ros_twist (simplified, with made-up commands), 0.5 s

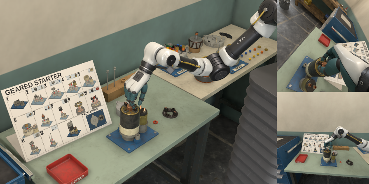R 525 -326 195, 0 0 -100, 97 25 0, 9, tips 15 30 124, 15 64 126, 7 43 74, -10 40 66, -22 39 59. Base. Camera 1197 760 1107, -44 -71 -56, -86 50 5

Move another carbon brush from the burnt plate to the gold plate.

twist: {linear: {x: -0.155, y: -0.068, z: -0.016}, angular: {x: 0.02, y: -0.01, z: 0.08}}
gripper: {position: 0.009}
thumb: {thumb_x: 0.000, thumb_y: 0.000, thumb_z: 0.000}
index: {index_x: 0.000, index_y: 0.000, index_z: 0.000}
middle: {middle_x: 0.000, middle_y: 0.000, middle_z: 0.000}
ring: {ring_x: 0.000, ring_y: 0.000, ring_z: 0.000}
little: {little_x: 0.000, little_y: 0.000, little_z: 0.000}
cmd_vel: {linear: {x: 0.000, y: 0.000}, angular: {z: 0.000}}
